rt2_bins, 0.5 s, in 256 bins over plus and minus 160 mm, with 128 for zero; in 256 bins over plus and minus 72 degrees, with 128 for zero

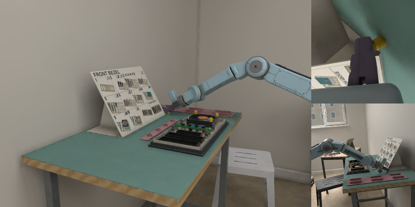R 883 -100 27, 85 -1 -52, -52 1 -85, 0. Base. Camera 305 1166 352, 45 -87 -21, -89 -46 0

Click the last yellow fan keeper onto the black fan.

0 107 128 140 128 128 127 253 128 128 128
